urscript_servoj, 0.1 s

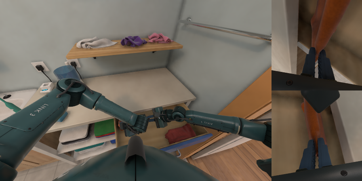R joints 51 51 -87 107 -108 26 -65, 416 -73 869, 25 69 -68, 83 21 52, 7. L joints 78 5 -120 102 -123 100 38, 378 86 870, 36 52 -78, -82 -21 -53, 8. Torso joints 472. Base. Head 0 43. Camera 112 0 1405, 73 0 -68, 0 -100 0
servoj([0.8833, 0.8843, -1.5162, 1.8734, -1.8815, 0.4550, -1.1304]) # right
rq_move(238) # right
servoj([1.3657, 0.0849, -2.0990, 1.7736, -2.1395, 1.7430, 0.6679]) # left
rq_move(237) # left
set_torso([0.472])
set_base([0.000, 0.000, 0.0000])
set_head([-0.0013, 0.7491])

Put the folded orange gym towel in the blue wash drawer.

servoj([0.9123, 0.9122, -1.5518, 1.9293, -1.8856, 0.5061, -1.0456]) # right
rq_move(243) # right
servoj([1.3551, 0.0936, -2.0675, 1.8065, -2.0847, 1.7442, 0.6533]) # left
rq_move(244) # left
set_torso([0.471])
set_base([0.000, 0.000, -0.0004])
